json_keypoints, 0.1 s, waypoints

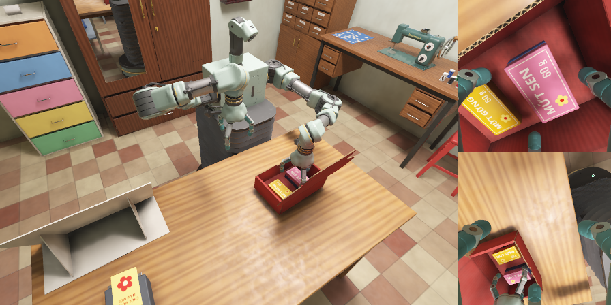R 364 -230 267, 1 0 -100, -64 77 -1, 112, tips 0 -64 147, 55 32 147, -55 32 147. L 531 -5 60, 1 0 -100, -3 100 0, 112, tips 0 65 147, 55 -32 146, -56 -32 147. Base. Camera 941 -612 876, -59 37 -71, 53 85 1
{"right": {"points": [362.8, -230.3, 386.8, 406.2, -281.0, 267.2, 321.7, -179.7, 266.3], "thumb": [0.0, -64.3, 146.6], "index": [55.1, 31.9, 146.5], "middle": [-55.3, 32.1, 146.6]}, "left": {"points": [530.3, -5.5, 179.8, 529.2, 60.7, 59.8, 532.6, -71.6, 59.8], "thumb": [0.0, 64.6, 146.8], "index": [55.1, -32.1, 146.4], "middle": [-55.6, -32.1, 146.6]}, "base": [0.0, 0.0, 0.000]}

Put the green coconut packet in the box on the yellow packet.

{"right": {"points": [362.5, -229.6, 386.2, 406.0, -280.6, 266.7, 321.5, -178.7, 265.8], "thumb": [0.0, -64.5, 146.6], "index": [55.0, 32.2, 146.4], "middle": [-55.1, 32.4, 146.5]}, "left": {"points": [515.9, 15.0, 244.0, 514.7, 81.1, 124.0, 518.2, -51.0, 123.9], "thumb": [0.0, 64.3, 146.8], "index": [54.7, -32.6, 146.5], "middle": [-55.0, -32.8, 146.5]}, "base": [0.0, 0.1, 0.001]}
